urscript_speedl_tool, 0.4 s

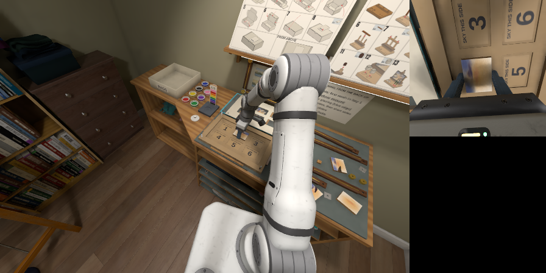R 213 671 556, 1 100 -1, -58 0 -82, 57. Base. Camera 1526, 0 78 62, 100 0 0

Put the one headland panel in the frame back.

speedl(in_tool([0.000, 0.000, -0.019, 0.00, 0.00, 0.00]), a=5)
rq_move(88)
set_base([0.000, 0.000, 0.000])
